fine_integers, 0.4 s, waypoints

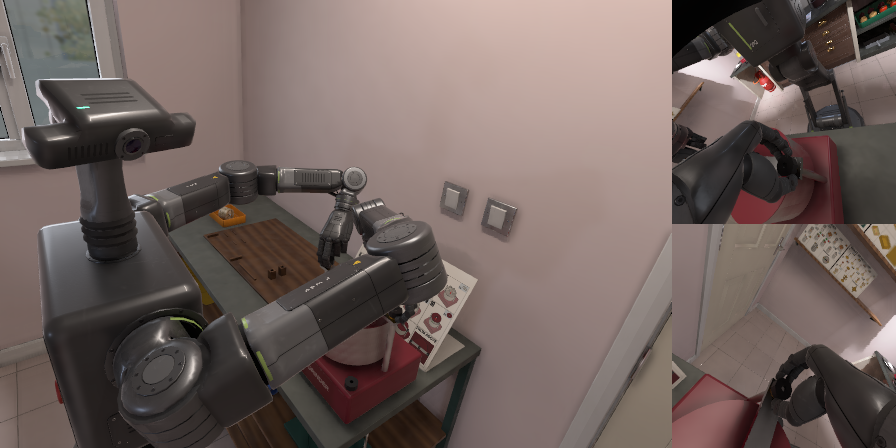R 502 -108 285, 0 0 -100, 2 -100 0, 25, tips 13 26 125, 24 66 126, 5 66 126, -10 43 56, -22 42 51. L 496 146 287, 0 -1 -100, 84 54 -1, 25, tips 15 -26 124, 24 -66 125, 6 -66 125, -10 -43 56, -22 -42 51. Base. Camera -46 -549 812, 56 71 -43, 80 -59 8
50166,-10778,28508,31390,331,-33,2480,1343,2624,12454,2388,6610,12570,539,6597,12596,-1026,4277,5600,-2183,4191,5112,49629,14595,28693,15078,27498,-174,2507,1485,-2570,12446,2391,-6590,12547,620,-6564,12503,-999,-4320,5564,-2191,-4222,5086,0,0,0

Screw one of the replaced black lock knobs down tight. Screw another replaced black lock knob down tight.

50156,-10764,28696,30884,5566,-13,3235,1404,2124,12454,2408,7053,12579,540,7048,12627,-1029,4266,5577,-2116,4105,5205,49624,14692,28763,10283,29621,52,3252,1434,-2224,12410,2398,-7091,12541,622,-7131,12496,-1012,-4349,5548,-2152,-4221,5082,6,-14,-2
